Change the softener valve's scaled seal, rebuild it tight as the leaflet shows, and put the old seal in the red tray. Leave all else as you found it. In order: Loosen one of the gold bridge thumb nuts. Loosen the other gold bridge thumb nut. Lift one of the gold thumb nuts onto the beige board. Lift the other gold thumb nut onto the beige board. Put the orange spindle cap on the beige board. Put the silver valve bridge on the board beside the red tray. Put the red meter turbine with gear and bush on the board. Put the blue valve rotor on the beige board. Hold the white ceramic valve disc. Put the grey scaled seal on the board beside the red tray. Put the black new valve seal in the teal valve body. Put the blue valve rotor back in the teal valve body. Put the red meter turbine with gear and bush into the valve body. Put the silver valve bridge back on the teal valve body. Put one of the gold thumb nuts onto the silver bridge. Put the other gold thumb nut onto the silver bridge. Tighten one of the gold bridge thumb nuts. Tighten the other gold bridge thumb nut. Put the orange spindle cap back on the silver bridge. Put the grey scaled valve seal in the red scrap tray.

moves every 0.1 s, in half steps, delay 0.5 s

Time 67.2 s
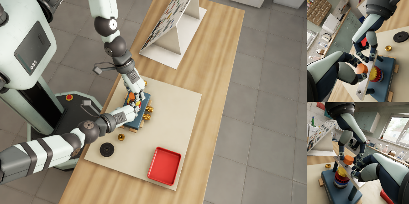C565 R493704340519579558592465517000t514534604i520546605m505546605r492534555e420633270 L496699351500600500432500573024t512479604i520442605m504443605r491463547e465605422

L501500502
Rt499499500i500498499m500499499
Rt500507498i499495499m500496498r500500498
Rt501511496i499494498m499494497
Rt501512495i499494498m499493497r500500497
R494496494498500501500t501507497i499497498m499496498r500500499 L500492504t502477493i498514496m501510497
R489468481t500493501i500507501m500505501r500500501 L505478509500498500500t502480494i499513496m501509497
R490454487492504507500t500479503i502516501m500517502r500500503 L518478524500496500500t502482495i499512497m500508497
R498468513483516519500t500476503i500518501m500520502 L541492548500492500500t502483495i499511497
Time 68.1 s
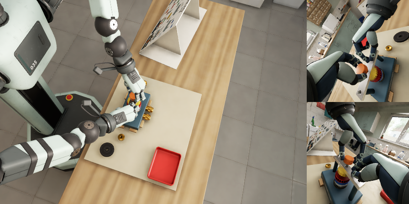C565 R493704340519579558592465517000t513537603i520544605m506546604r492534554e420633270 L496699352500600500431500573024t512479604i520442605m504443605r491463547e465605422

R507488537470528528500t500482501i500515500e536410583 L560516570500490500500i498510497m500507497
R514494549461536533500e550396630 L569538578500490500500t502484496
R516494548456542532500e550398667 L567556575500490500500
R515496542454546528500 L560566565500492500500m500506498
R510500534455544523500 L549574555499492498500t502484496i499509498
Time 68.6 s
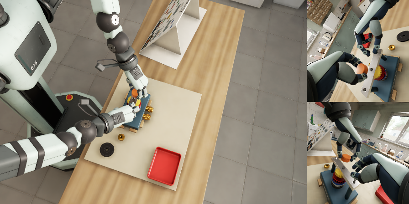C565 R492698338517583553595472514023t513522605i521557606m505559606r492534555e416624273 L500696356500600500429500571024t512480604i521442605m505443605r491463547e465604427

R508506526459542516500 L540580546499490498500
R502518515469530511500t500499500 L527580531
R498534505485514506500 L511570512500496500500t502485496e532554496
R497538499497504502500 L502554499e524544493
R497530495 L497536495
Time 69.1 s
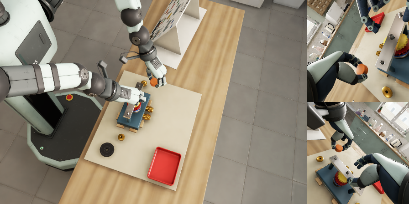C565 R496697349504599514598498483039t513514604i520566605m505565606r492534555e428602315 L518711374500600500424500565025t512480604i520443605m505443605r491463547e474615436

R496518497 L494518497
L496506500
hold
R497500499
Lt502483496i498510497m500507498
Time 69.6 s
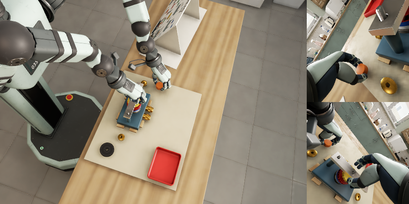C565 R496705351500600500595500469040t513513604i520566605m505565606r492534555e434606331 L522728378499600500421500562025t513480604i521442605m505443605r491463547e482626436

Lt502480495i498511497m500508498
Lt503478493i498512496m500509497
hold
hold
hold
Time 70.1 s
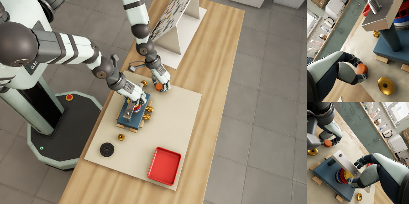C565 R496706351500600500595500469040t513513604i520566605m505565606r492534555e434606331 L521729378500600499421500562025t513480604i521443605m505443605r491463547e482627436

hold
R499498498
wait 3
R496500497t500504500i500496500m500496499 Lt501489498i499506499m500505499
R496500497502498499500t500505500i500495500m500494499 L497500499500498500500t500500501i500501500m500501500
Rt500505500i500495500 Lt500501500i500499500m500499500
R499498498500502500500t500504500i500495500m501495500 L497500499502502499500
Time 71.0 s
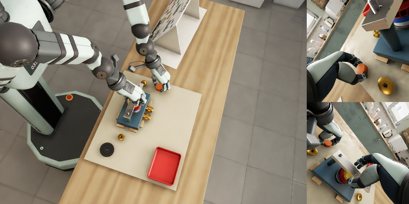C565 R496706351500600500595500469040t513513604i520566605m505565606r492534555e434606331 L521729378500600500421500562024t513480604i521443605m506443605r491463547e482627436

Rt500504500i500495500m501496500 Lt500500499i500499500m500499500
R497498499t500504500i500495500m500496500 Li500499500m500499500
Rt500504500i500495500m500495500 Lt500504500i500495500m500495500
Rt499500500i500499500m499500500 Lt500509500i499490500m500491500r500501504
Rt500506499i499497499m500498499 Lt500510500i499489500m500489500
Rt501514497i499494498m500495498r500500497 Lt500510500i499489500m500489500r500501504
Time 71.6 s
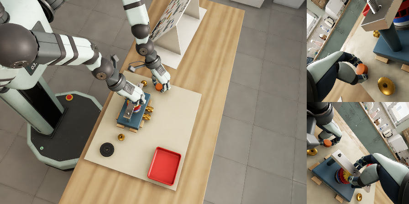C565 R496706351500600500595500469026t513519604i520558605m506558605r492534555e434606331 L521729378500600500421500562028t513482604i521441605m506442605r491463547e482627435

R497500499t502518495i499492498m500493497 Lt500510500i499490500m500489500r500501504
Ri499492498 Lt500508500m500491500r500501504
Rt501517495i499490497m499491497r500500498 Lr500501504
Rr500500498 Li500499500
R497496499r500500498
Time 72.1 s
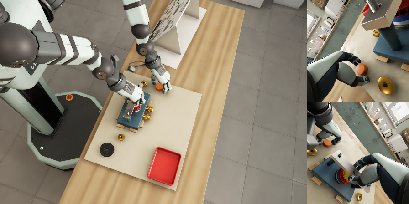C565 R496706351500600500595500469022t513521605i520555605m505556605r492534555e434606331 L521729379500600500421500562050t513492604i520428605m506430605r491465551e482627435

R497492499
R497480499m500492497r500500498
R497468499 L497496499
R497458499 L497484499
R498456492r500501498 L496466497
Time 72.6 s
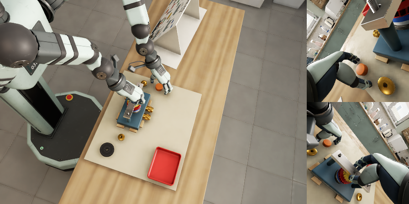C565 R496706351500600500595500469021t513522604i521555605m505555605r492534551e434606331 L521729378500600500421500562066t513500604i520422605m506421605r491466556e482627435

R504472459 L492440493
R509498422 L485420486
R513518401 L472412470
R515532400t502517495r500501499 L458414455
R515542404 L445422444
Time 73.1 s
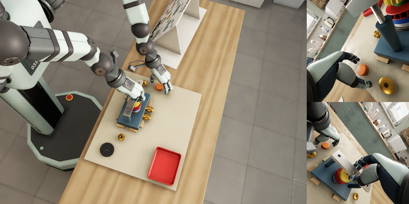C565 R496698350500600500595500469021t513522604i521555605m505555605r492534548e430602329 L521726378500600500421500562066t513500604i520422605m506421605r491466556e481625436

R513548410 L438432439
R511554413 L433446434
R511558418 L432460433
R509564431502500499500 L440482438e483488450
R508566445 L448506449e496502452
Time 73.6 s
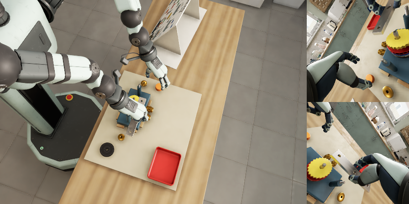C565 R501703326500600500595500469021t513522604i521555605m505555605r492536547e431605313 L513704370500600500421500562066t513500604i520422605m506421605r491466556e470610433

R505560468500500500500 L470540471499500503500e512518456
R502552487 L488562491e526532465
R500536500 L499568503
R499524503 L498560505
R497510502 L497542504
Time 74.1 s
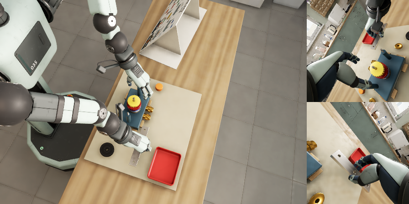C565 R504720306500600501595500469021t513522604i521555605m505555605r492536546e436617300 L497697353501600500421500562066t513500604i520422605m506421605r491466556e463603420

L496526500
L498512501
hold
hold
L498500501
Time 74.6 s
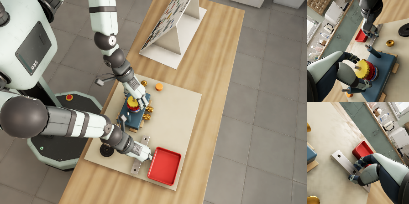C565 R504729304500600500595500469021t513521604i521555605m505555605r492536546e440624298 L496712352500600500421500562066t513500604i520422605m506421605r491466556e469611412

hold
hold
hold
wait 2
L497498499
hold
